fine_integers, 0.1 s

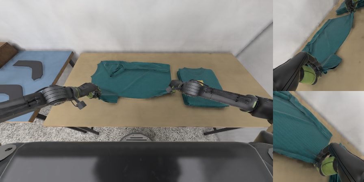R 443 -246 46, 4 -1 -100, 100 5 4, 0, tips 17 43 122, 21 58 126, 5 57 125, -13 52 122, -28 54 109. L 370 245 102, 9 -5 -99, -87 49 -10, 0, tips 16 -46 121, 22 -58 126, 4 -54 124, -12 -51 122, -27 -54 109. Base. Head 0 57. Camera 91 0 597, 54 0 -84, 0 -100 0
44276,-24599,4640,21404,22528,283,0,1669,4268,12239,2051,5769,12571,465,5746,12497,-1262,5173,12189,-2772,5393,10903,36986,24463,10187,-15583,26612,-1346,0,1575,-4551,12136,2221,-5810,12566,396,-5403,12378,-1238,-5136,12165,-2734,-5358,10940,0,0,0,5,10014

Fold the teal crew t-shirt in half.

44833,-24640,5551,21403,22619,161,0,1808,6163,11345,2047,4258,11966,426,5108,12184,-1257,5142,12180,-2764,5388,10904,38604,24326,12565,-16129,26040,-1773,0,1771,-6061,11413,2006,-4374,11992,430,-4982,12183,-1238,-5202,12161,-2738,-5413,10940,1,1,1,-6,10014
